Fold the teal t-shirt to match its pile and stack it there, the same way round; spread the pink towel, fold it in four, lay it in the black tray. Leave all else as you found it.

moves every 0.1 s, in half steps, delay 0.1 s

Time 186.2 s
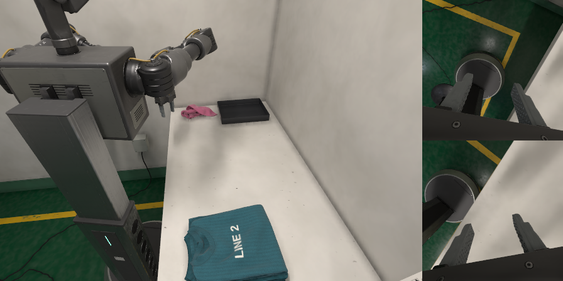C538 R434655515500600500557500582061e489561513 L372655520500600500596500526061e321553530

R502498498 B500500519
B500500513
R504500498 L504500500 B500500507
R502500500 B503500502
B511500500
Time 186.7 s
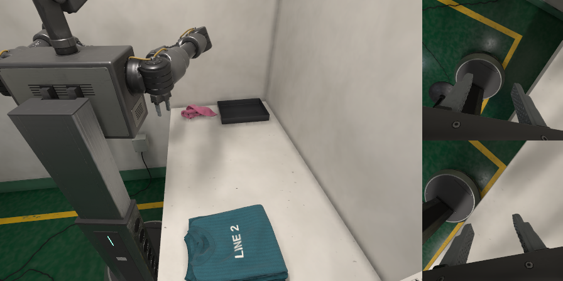C538 R430654517500600500554500584061e485561518 L368655520500600500595500530061e317553527

B523500499
L500502506 B536500499
B547500499
B556500499
B561500499
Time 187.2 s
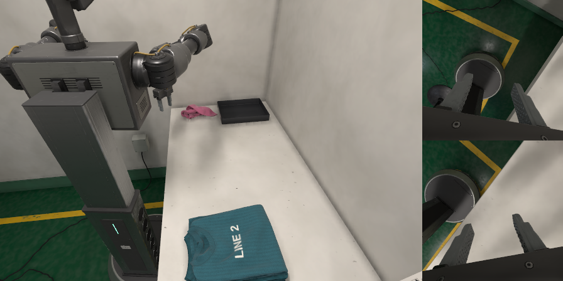C538 R431654537500600500554500584061e486561537 L369655539500600500595500530061e318553547

B565500500
B563500500
B561500500
R500500498 B555500500
B547500500
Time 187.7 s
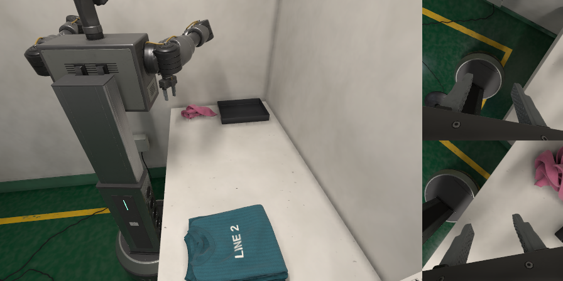C538 R432655569500600500554500584061e487561569 L370655571500600500595500530061e319553578

B537500500
B524500500
hold
B502500496
B499500488
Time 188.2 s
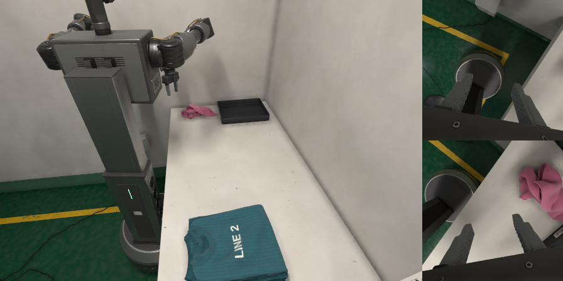C538 R433655580500600500554500584061e488561579 L371655582500600499595500530061e320553590

B500500477
B500500467
B500500458
R504502502 L504500502 B500500449
B500500442
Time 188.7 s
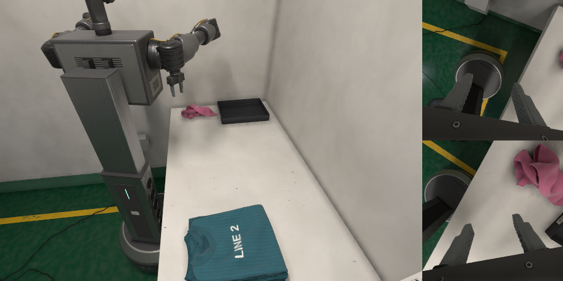C538 R446655574500600500564500577061e501561567 L384655584500600500598500518061e334553598

B500500434
R502498496 L502498498 B500500429
L502500500 B500500423
B500500419
B500500415
